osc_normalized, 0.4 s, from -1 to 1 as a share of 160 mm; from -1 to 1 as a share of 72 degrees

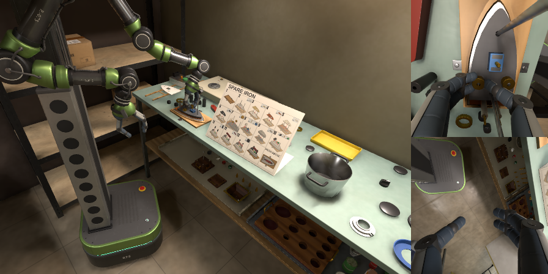R 162 -217 164, 31 1 -95, 95 4 31, 49, tips 0 -34 146, 12 32 147, -12 32 147. L 506 140 56, 0 0 -100, -92 -38 0, 12, tips 0 15 144, 12 -12 146, -12 -14 146. Base. Camera 152 -1129 775, 27 76 -59, 95 -31 4

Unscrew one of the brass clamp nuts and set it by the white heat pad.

[-0.002, 0.001, 0.001, 0.000, 0.000, 0.000, 0.21, 0.000, 0.000, 0.000, 0.000, 0.000, 0.000, 0.000, 0.000, 0.000, 0.002, -0.005, -0.002, 0.001, 0.004, 0.477, 1.00, 0.000, 0.054, 0.023, 0.000, -0.045, 0.019, 0.000, -0.047, 0.014, 0.000, 0.000, 0.000]
